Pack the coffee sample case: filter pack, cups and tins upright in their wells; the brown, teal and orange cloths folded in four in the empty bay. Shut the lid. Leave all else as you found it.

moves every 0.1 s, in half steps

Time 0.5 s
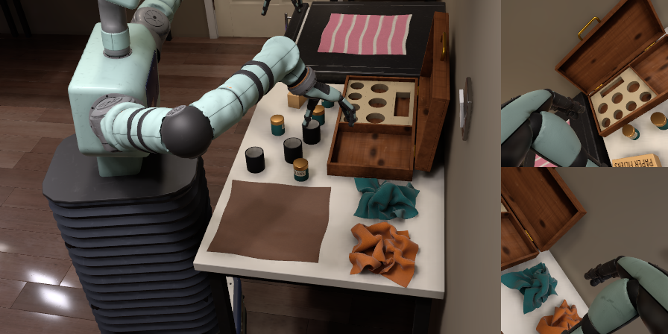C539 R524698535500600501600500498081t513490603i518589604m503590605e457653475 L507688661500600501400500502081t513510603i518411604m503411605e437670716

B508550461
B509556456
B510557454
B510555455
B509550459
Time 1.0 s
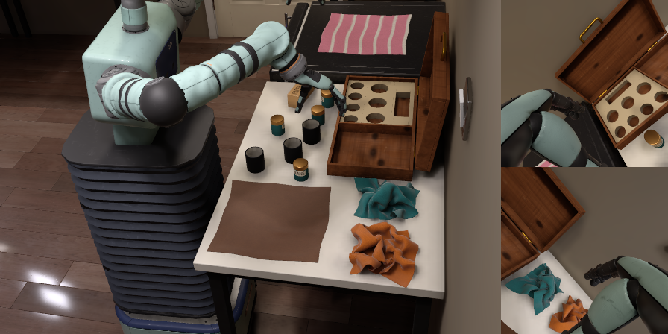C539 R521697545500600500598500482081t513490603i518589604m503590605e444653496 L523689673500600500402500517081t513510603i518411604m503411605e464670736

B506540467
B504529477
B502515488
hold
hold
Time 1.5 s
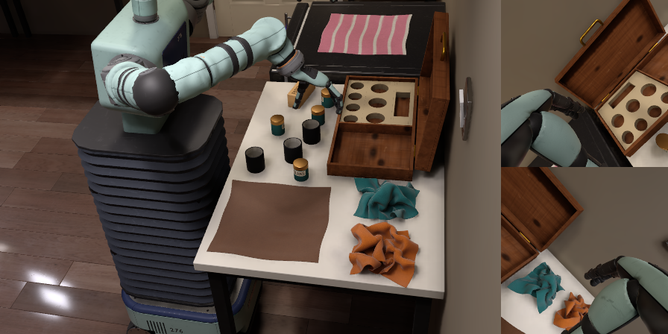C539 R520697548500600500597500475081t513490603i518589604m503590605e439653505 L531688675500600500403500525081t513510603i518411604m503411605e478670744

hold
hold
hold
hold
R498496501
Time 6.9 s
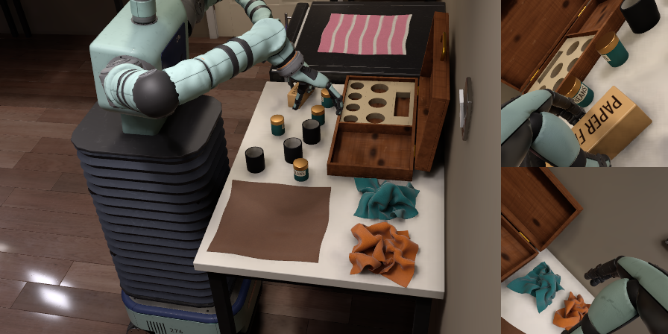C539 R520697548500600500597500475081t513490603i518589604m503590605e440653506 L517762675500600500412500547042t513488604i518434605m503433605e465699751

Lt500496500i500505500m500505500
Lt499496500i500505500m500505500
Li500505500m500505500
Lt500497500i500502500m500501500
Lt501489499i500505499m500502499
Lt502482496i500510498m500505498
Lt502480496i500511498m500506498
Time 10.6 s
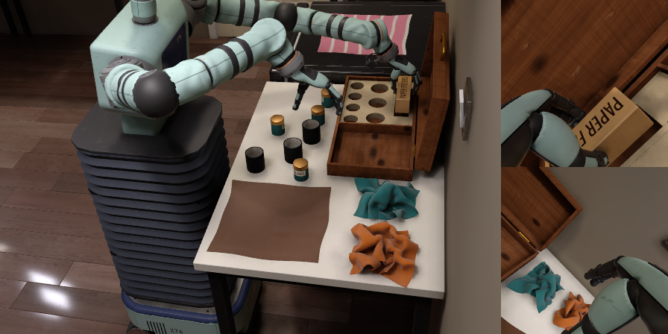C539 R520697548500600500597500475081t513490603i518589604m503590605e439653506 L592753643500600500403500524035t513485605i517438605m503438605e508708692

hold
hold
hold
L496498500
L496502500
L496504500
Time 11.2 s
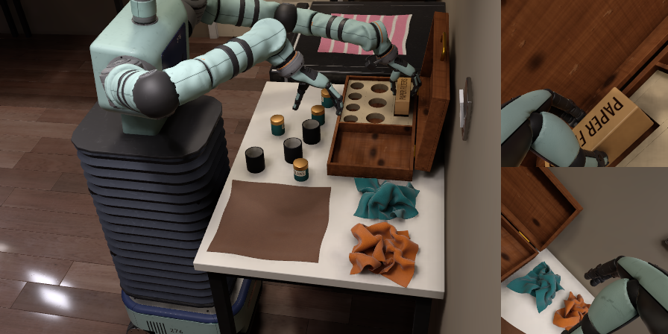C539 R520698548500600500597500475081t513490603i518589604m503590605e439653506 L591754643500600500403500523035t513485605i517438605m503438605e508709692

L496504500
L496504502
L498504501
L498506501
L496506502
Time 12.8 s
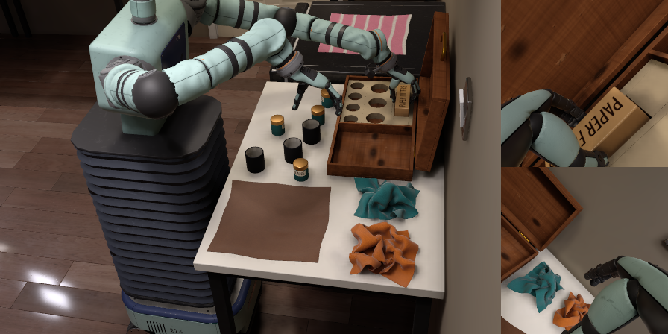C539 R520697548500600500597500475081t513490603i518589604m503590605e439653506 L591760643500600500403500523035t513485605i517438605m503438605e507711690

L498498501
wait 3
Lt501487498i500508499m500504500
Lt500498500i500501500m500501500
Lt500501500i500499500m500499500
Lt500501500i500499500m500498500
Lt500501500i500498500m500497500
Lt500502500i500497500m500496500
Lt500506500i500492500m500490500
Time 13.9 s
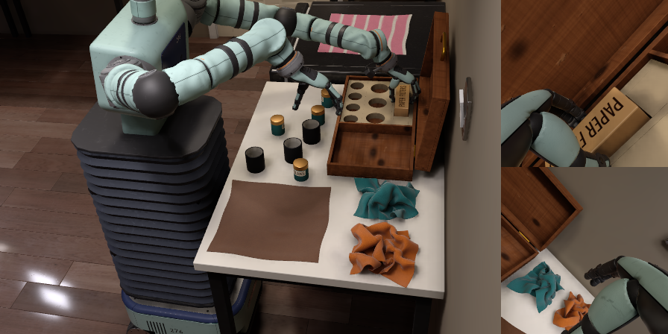C539 R520697548500600500597500475081t513490603i518589604m503590605e439653506 L591760643500600500403500523040t513489605i517436606m503438605e507711690

Lm500489500
Lt500503500m501488501
Lt500500499i501493500m501488501
Lt500499500m501488501
Li501493500m500487501
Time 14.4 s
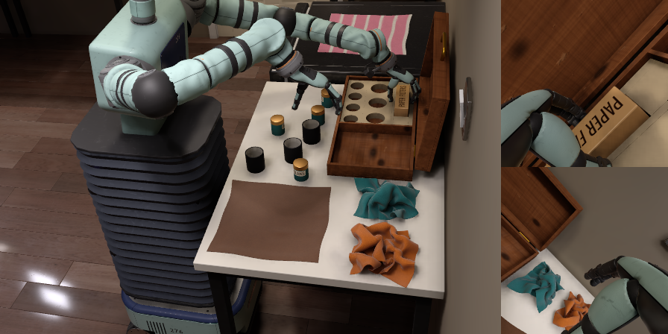C539 R520697548500600500597500475081t513490603i518589604m503590605e440653506 L591760643500600500403500523048t513493604i518432606m504433604e507711690

Li501493499
Li501493499m500488501
Lm500488501
L502498499m500488501
L500492500i500495500
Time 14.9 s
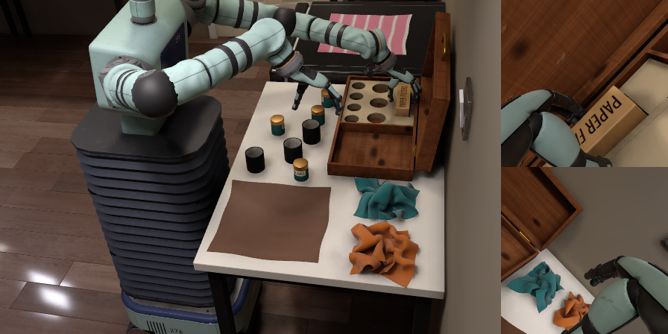C539 R520697548500600500597500475081t513490603i518589604m503590605e440653506 L591760643500600500403500523051t513493605i518429605m504429605e507711690

L500480500i500494500m500488501
L500462500
L498450501i500498500
L494444501i499503501m500506500
L485446497t500498500m500500499
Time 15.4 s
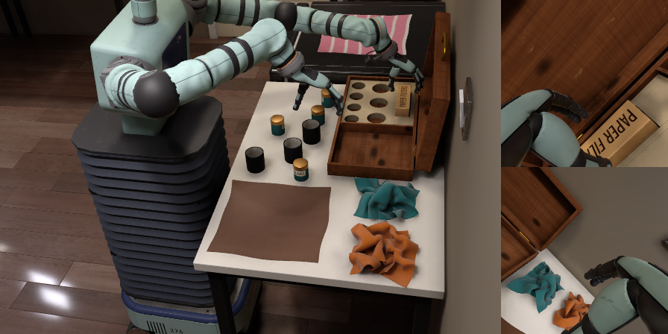C539 R520698548500600500597500475081t513490603i518589604m503590605e439653506 L591749642500600500403500523057t512493605i518425605m504421606e508708693

L471454492500502500500t500501499i500502500
L456466484500504500500t500503500m500503500
L437482478500504500500t501500500m500503500
L423492472500504500500t500498500i500501500
L420498471499504503500t500499500i499500500m500501500
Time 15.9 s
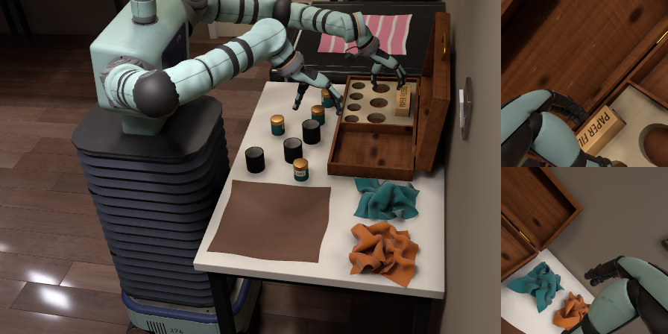C539 R520698548500600500597500475081t513490603i518589604m503590605e439653506 L575743637501600500404501526055t513492605i518427605m504423605e506709701

L420498471499504503500t500503500i500498500
L420498471501506502500t500506500i500497500
L419500469t500506500i500496500m500499500
L419498469499504503500e496504506
L420498471499506503500t500503500i500497500m500498500
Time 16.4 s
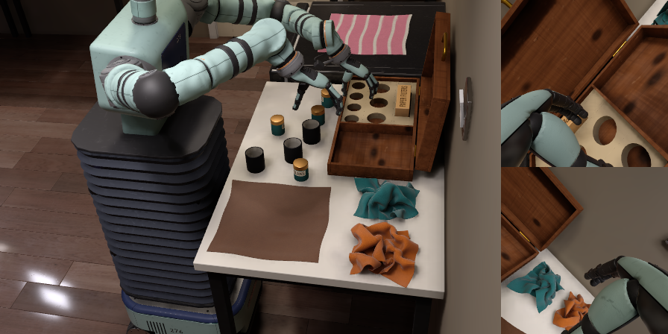C539 R520698548500600500597500475081t513490603i518589604m503590605e439653506 L553743629501600500405501530063t513498605i518423605m504422605e504711705

L420498471
L420500471501504502500t500503500i500498500m500498500
L420500471501506502500
L419500469t500503500i500498500m500497500
L419500469499504503500
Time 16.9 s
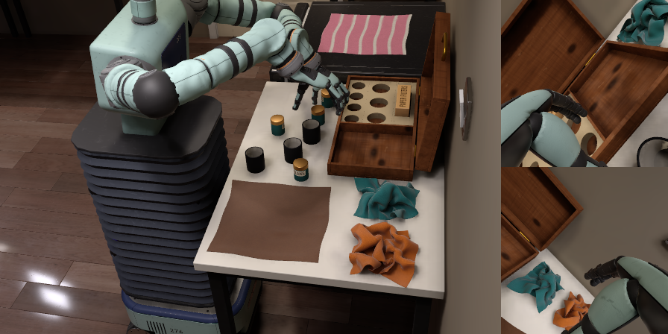C539 R520697548500600500597500475081t513490603i518589604m503590605e439653506 L534743622501600500406501534069t512502605i518420605m504420605e504713703

L427506472500506500500
L443518480
L460532487501502502500
L478542493
L490546498t500499500m500501500
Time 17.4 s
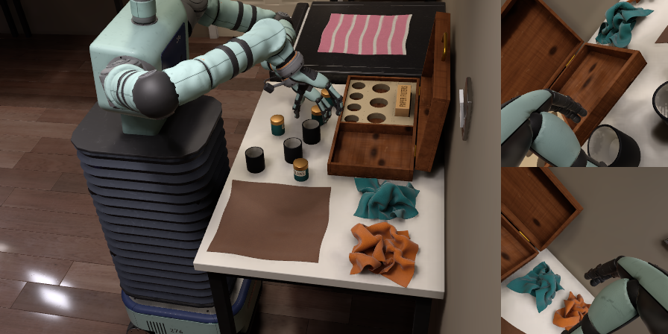C539 R520698548500600500597500475081t513490603i518589604m503590605e440653506 L521752616500600501407500536072t512503605i518419605m504419605e502719699

L496546500
L496540502
L498528501
L498516501
L498506501
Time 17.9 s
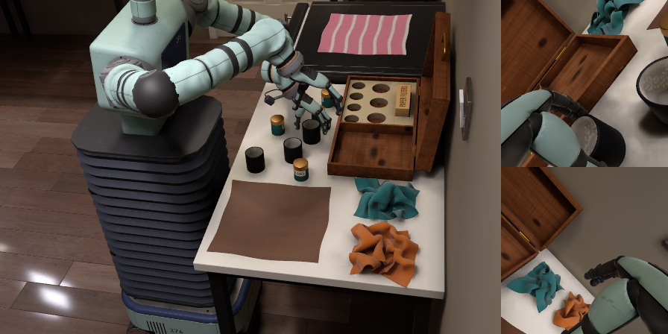C539 R520698548500600500597500475081t513490603i518589604m503590605e440653506 L520761616500600500407500537070t512502605i518419605m504419605e499724699

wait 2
Lt500499500i500502500m500502500
Lt500496500i500505500m500505500
Lt500496500i500505500
Lt500496500i500505500m500505500
Lt500496500i500505500m500505500
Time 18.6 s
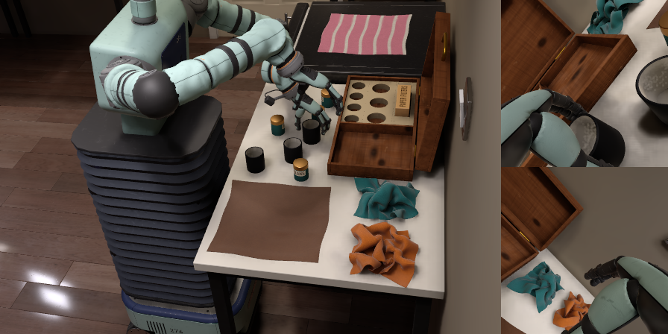C539 R520698548500600500597500475081t513490603i518589604m503590605e440653506 L520761616500600500407500537061t513498605i518424605m504424605e499725700

Lt500496500i500505500m500505500
Lt500496500i500505500m500505500
Lt500496500i500505500m500505500
Lt500496500i500505500m500505500
Lt500496500i500505500m500505500
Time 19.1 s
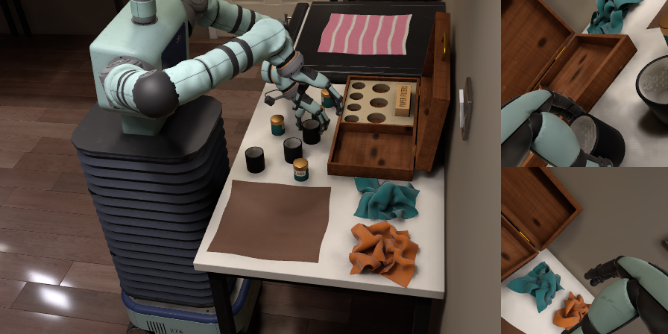C539 R520698548500600500597500475081t513490603i518589604m503590605e440653506 L520761616500600500407500537049t513493605i518431605m504431605e499725700

Lt500501500i500505500m499500500
Lt500496500i500502500m500501500
Lt500489499i500505499m500503499
Lt501481498i500509499m500506499
Lt501483498
Lt501482498i500512499m500508499
Li499512498
hold
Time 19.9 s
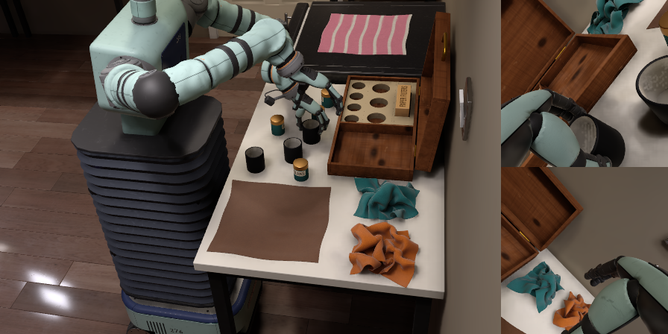C539 R520698548500600500597500475081t513490603i518589604m503590605e440653506 L520761616500600500407500537044t513491605i518435606m503433606e499725700

hold
L498486501
L499472503
L498456501
L498442501
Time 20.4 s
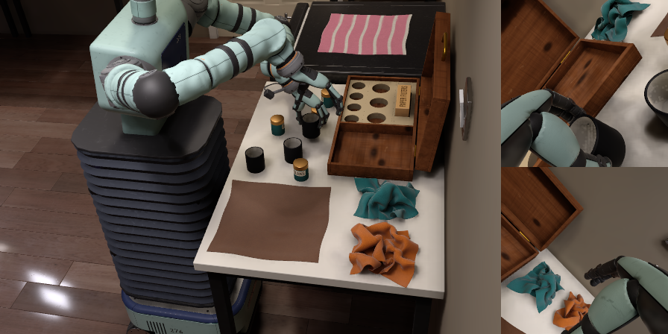C539 R520698548500600500597500475081t513490603i518589604m503590605e440653506 L520756616500600500407500537044t513491605i518435605m503434606e501722699

L504438507
L514440515
L534458532500498500500
L551476548500496500500
L560488555500494500500
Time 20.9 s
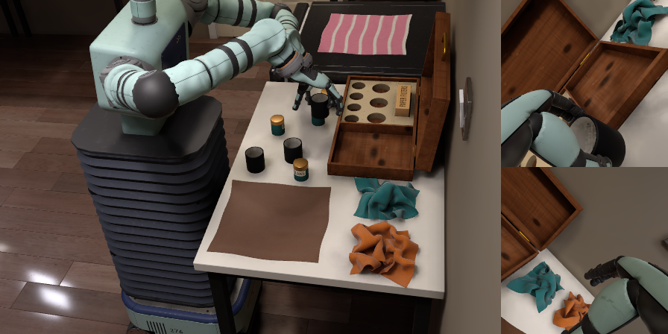C539 R520698548500600500597500475081t513490603i518589604m503590605e439653506 L530743624500600500406500535044t513491605i517435605m503434606e503714705

L562494556
L563496558500496500500
L562498556500494500500
L562498556499494498500
L562496556499496498500
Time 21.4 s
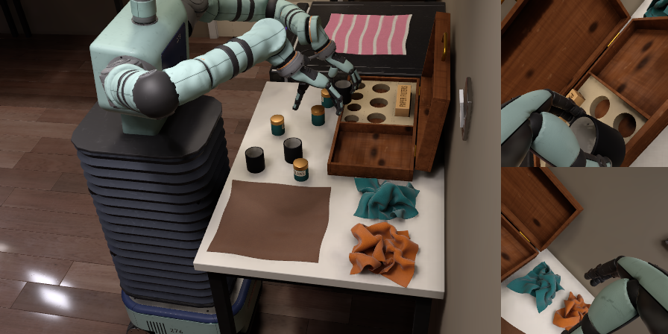C539 R520698548500600500597500475081t513490603i518589604m503590605e439653506 L546743638500600500405500531044t513491605i517435605m503434606e499711715

L561496558500496500500
L560496557499496498500
L562496556501494497500
L562496556
L562496556499496498500
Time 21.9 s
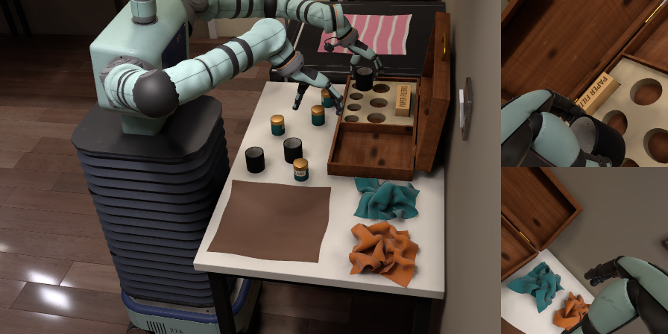C539 R520698548500600500597500475081t513490603i518589604m503590605e439653506 L566743656500600500404500527044t513491605i517435605m503434606e498709720

L561496554499494498500
L554504549
L546512542502496499500
L530524527
L514534513
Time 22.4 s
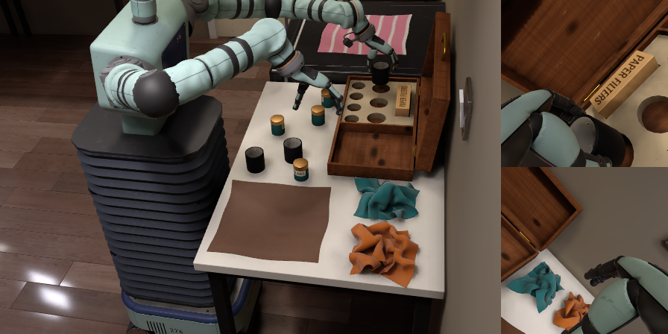C539 R520698548500600500597500475081t513490603i518589604m503590605e439653506 L579748667499600500403499524044t513491605i517435605m503434606e498709719

L503530505
L498518501
L497508499
L497500499
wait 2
L497496499
L497498499
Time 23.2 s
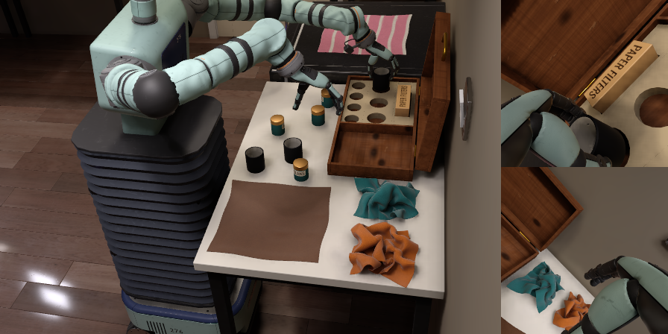C539 R520697548500600500597500475081t513490603i518589604m503590605e439653506 L579753667500600500403500523044t513491605i517435605m503434606e498711718

L497502499
L497504499
L497504499
L497504499
L497504499
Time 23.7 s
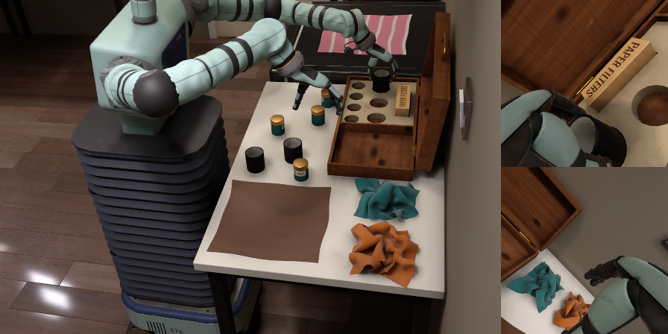C539 R520698548500600500597500475081t513490603i518589604m503590605e439653506 L579755667500600500403500523044t513491605i517435605m503434606e498712718

L497506499
L497508499
L497508499
L496506502
L496506502
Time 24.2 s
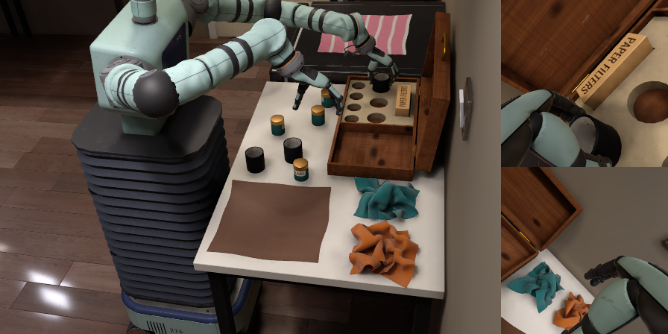C539 R520698548500600500597500475081t513490603i518589604m503590605e439653506 L579758667500600500403500524044t513491605i517435605m503434606e497713717

L498506501
L498504501
L497500499
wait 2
L498500501t500486499i500508499m501505499
Lt500495500i500503500m500502500
Lt500501500i500499500m500499500
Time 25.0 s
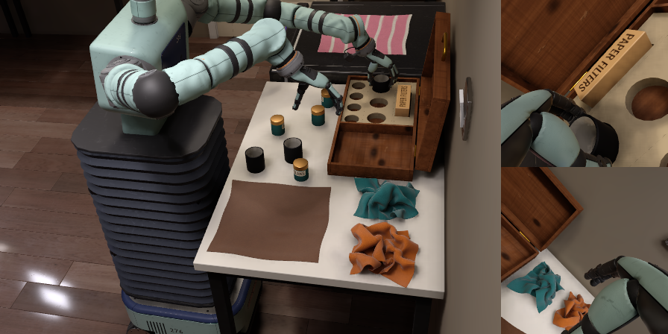C539 R520697548500600500597500475081t513490603i518589604m503590605e439653506 L579759667500600500403500523046t512492605i518435606m503434606e497714717

Lt500501500i500499500m500499500
Lt500501500i500498500m500498500
Lt500502500i500498500m500497500
Lt500505500i500493500m500493500
Lt500505500i500493500
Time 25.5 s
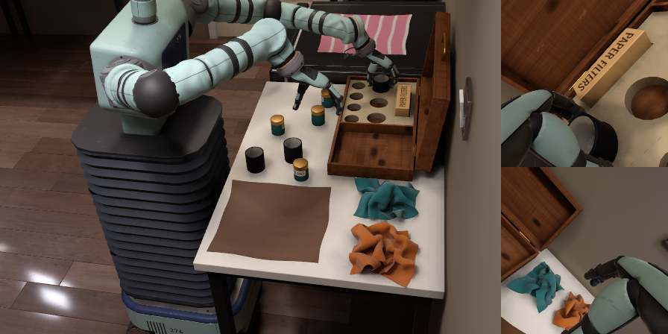C539 R520698548500600500597500475081t513490603i518589604m503590605e439653506 L579760667500600500403500523055t513496605i518429606m503428606e497714717

Lt500502500
Lt500499500
hold
hold
L497486499
L497474499
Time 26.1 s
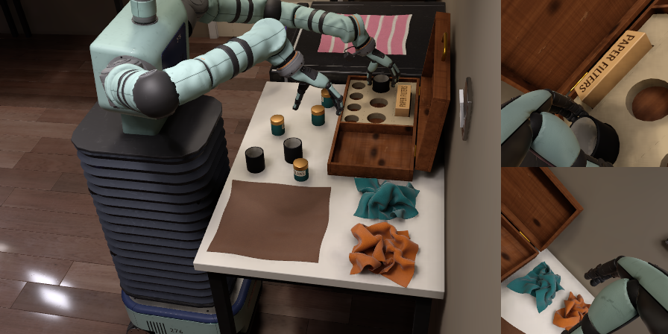C539 R520698548500600500597500475081t513490603i518589604m503590605e439653506 L579758667500600500403500524058t513497605i518426606m503426606e497714717

L498462501
L496452500
L493448495
L488448490i500499500
L474460475500502500500
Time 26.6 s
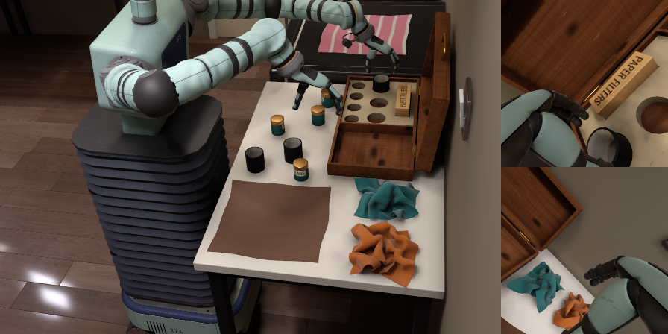C539 R520697548500600500597500475081t513490603i518589604m503590605e439653506 L577746665500600500403500524058t513496605i518425606m503426606e498709719

L458474461500506500500t500501500i500499500m500499500
L446486451500508500500
L440494443498508501500i500499500m500498500
L439498442498508501500
L438500440500510500500t500501500i500498500
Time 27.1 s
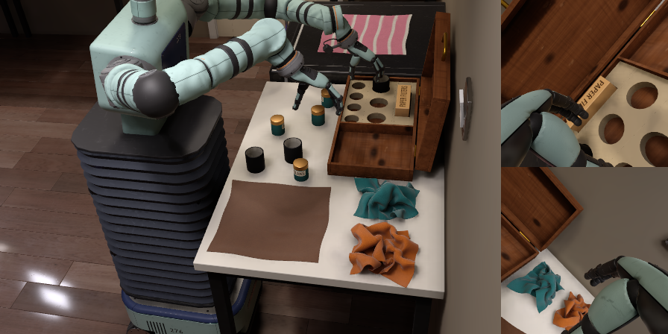C539 R520697548500600500597500475081t513490603i518589604m503590605e439653506 L562744650501600500405501531061t513497605i518424606m503424606e498710719

L438500440501510502500i500499500
L438498440499508503500t500502500i500499500m500499500
L439498442498508501500t500501500
L439498442500508500500t500501500i500499500m500498500
L437498442501510502500
